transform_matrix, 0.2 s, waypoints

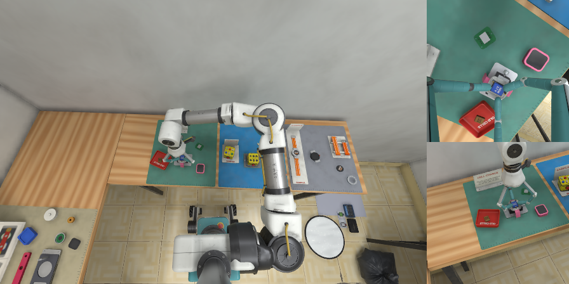R 434 152 22, 0 0 -100, -100 8 0, 26, tips 0 -22 168, 16 9 167, -16 9 167. Camera 137 -4 912, 40 -1 -92, -3 -100 0
matrix: -0.076 -0.997 -0.002 0.434 -0.997 0.076 0.000 0.152 0.000 0.002 -1.000 0.022; gripper: 0.026; thumb: 0.000 -0.022 0.168; index: 0.016 0.009 0.167; middle: -0.016 0.009 0.167

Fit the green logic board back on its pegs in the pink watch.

matrix: -0.077 -0.997 -0.002 0.434 -0.997 0.077 0.000 0.151 0.000 0.002 -1.000 0.033; gripper: 0.028; thumb: 0.000 -0.021 0.168; index: 0.017 0.010 0.167; middle: -0.017 0.010 0.167
